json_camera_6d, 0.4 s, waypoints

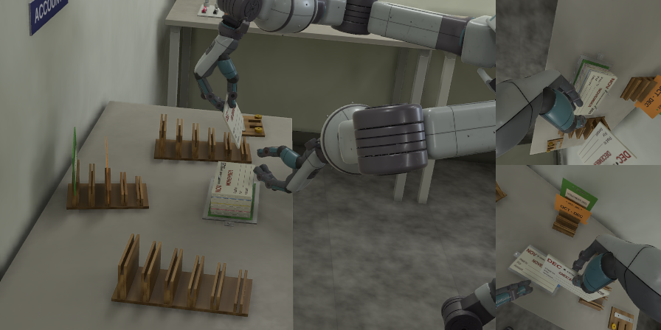R -53 -154 1943, 34 86 39, -94 31 14, 0, tips 22 48 153, 35 67 154, 3 65 154. L 37 -6 1897, -77 -27 57, 6 -93 -36, 22, tips 22 -36 153, 30 -79 155, 6 -79 154. Base. Camera 907, 8 -90 -42
{"right": {"position": [-0.053, -0.154, 1.943], "rotation": [0.002, 0.413, -0.911, -0.941, 0.309, 0.138], "gripper": 0.000, "thumb": [0.022, 0.048, 0.153], "index": [0.035, 0.067, 0.154], "middle": [0.003, 0.065, 0.154]}, "left": {"position": [0.037, -0.006, 1.897], "rotation": [-0.632, 0.242, -0.737, 0.060, -0.932, -0.357], "gripper": 0.022, "thumb": [0.022, -0.036, 0.153], "index": [0.030, -0.079, 0.155], "middle": [0.006, -0.079, 0.154]}, "base": [0.000, 0.000, 0.000]}

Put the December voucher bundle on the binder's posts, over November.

{"right": {"position": [-0.062, -0.134, 1.865], "rotation": [-0.036, 0.417, -0.908, -0.805, 0.526, 0.273], "gripper": 0.000, "thumb": [0.023, 0.083, 0.137], "index": [0.030, 0.049, 0.146], "middle": [0.007, 0.051, 0.146]}, "left": {"position": [0.028, -0.027, 1.889], "rotation": [-0.576, 0.086, -0.813, 0.370, -0.859, -0.354], "gripper": 0.022, "thumb": [0.022, -0.036, 0.153], "index": [0.030, -0.079, 0.155], "middle": [0.006, -0.079, 0.155]}, "base": [0.000, 0.000, 0.000]}
